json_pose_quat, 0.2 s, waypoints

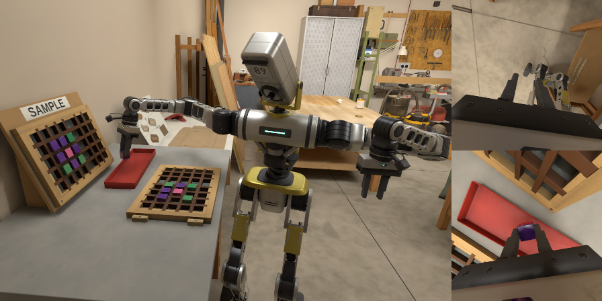R 149 -642 92, 22 -13 -97, -45 -89 1, 31. L 250 330 132, 0 0 -100, 21 -98 0, 35. Base. Camera 1110 129 536, -89 -28 -35, -31 95 3
{"right": {"position": [0.149, -0.642, 0.092], "rotation": [0.036, 0.964, -0.231, 0.125], "gripper": 0.031}, "left": {"position": [0.250, 0.330, 0.132], "rotation": [0.000, 0.994, 0.105, 0.000], "gripper": 0.035}, "base": [0.000, 0.000, 0.000]}

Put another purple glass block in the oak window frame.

{"right": {"position": [0.209, -0.537, 0.093], "rotation": [0.014, 0.984, -0.120, 0.128], "gripper": 0.021}, "left": {"position": [0.250, 0.329, 0.131], "rotation": [0.000, 0.994, 0.110, -0.001]}, "base": [0.001, 0.000, 0.000]}
